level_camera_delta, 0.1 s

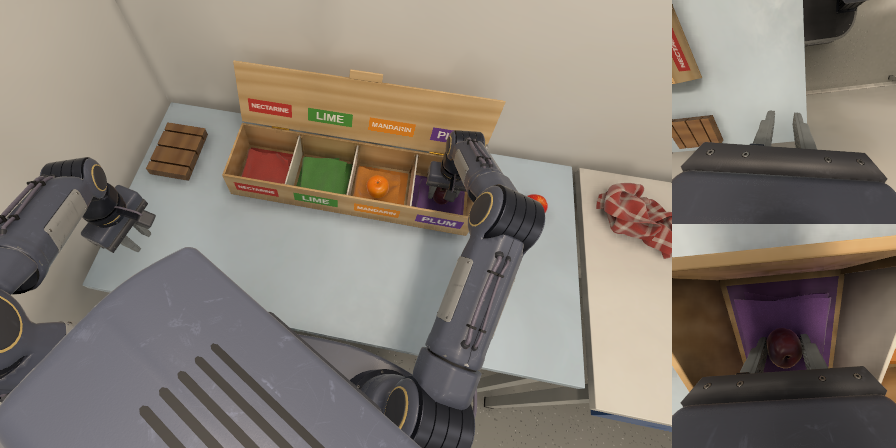R 289 969 550, 0 100 0, -98 -1 19, 47. L -403 761 329, 1 100 0, -39 0 -92, 26. Base. Camera 1003, 0 90 43, 100 0 0

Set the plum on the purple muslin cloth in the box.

R500500500500500500521 L500500500 B500500500
